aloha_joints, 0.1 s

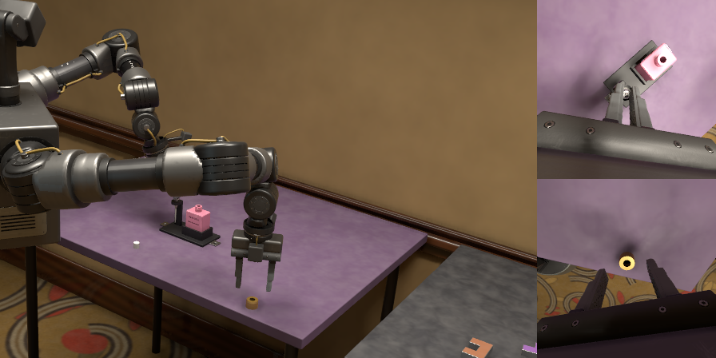R joints 109 39 -119 100 -71 11 -91, 535 -319 59, 0 0 -100, 87 -50 0, 58. L joints 109 23 -106 127 -69 -15 -9, 496 116 109, 39 -16 -91, -36 -93 0, 11. Torso joints 620. Base. Camera -154 -1692 908, 42 83 -36, 90 -42 9
[1.908, 0.407, -1.847, 2.220, -1.206, -0.263, -0.151, 0.10, 1.895, 0.680, -2.070, 1.744, -1.242, 0.195, -1.589, 0.53, 0.620, 0.000, 0.000, 0.000]

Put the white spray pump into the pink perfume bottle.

[1.978, 0.417, -1.805, 2.224, -1.228, -0.172, -0.140, 0.07, 1.895, 0.681, -2.070, 1.744, -1.242, 0.195, -1.589, 0.53, 0.620, 0.000, 0.000, 0.000]
